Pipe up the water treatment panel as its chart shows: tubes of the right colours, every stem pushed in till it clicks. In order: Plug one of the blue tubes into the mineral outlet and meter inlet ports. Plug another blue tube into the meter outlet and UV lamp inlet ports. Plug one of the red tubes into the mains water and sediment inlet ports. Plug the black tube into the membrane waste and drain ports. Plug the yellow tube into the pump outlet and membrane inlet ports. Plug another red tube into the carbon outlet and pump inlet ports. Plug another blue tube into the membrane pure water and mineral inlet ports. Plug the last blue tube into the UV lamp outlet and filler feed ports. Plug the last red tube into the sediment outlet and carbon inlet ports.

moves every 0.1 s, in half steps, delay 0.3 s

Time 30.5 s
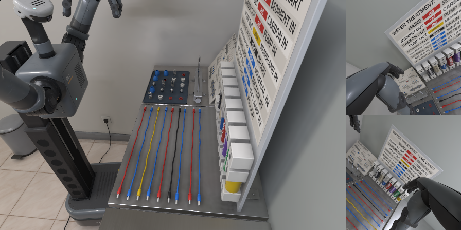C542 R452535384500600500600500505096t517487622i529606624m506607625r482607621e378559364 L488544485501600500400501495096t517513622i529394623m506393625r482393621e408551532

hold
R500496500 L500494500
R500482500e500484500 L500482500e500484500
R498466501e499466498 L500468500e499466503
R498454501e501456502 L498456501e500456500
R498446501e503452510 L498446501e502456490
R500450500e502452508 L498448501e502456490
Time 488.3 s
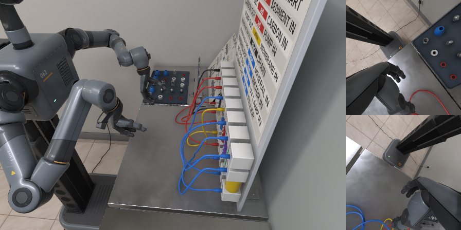C542 R462642388574567506438565544067t517505624i527588625m506589625r484589621e393643328 L477661472575564485566425509067t517495624i527412624m506411624r484411621e408618549

done
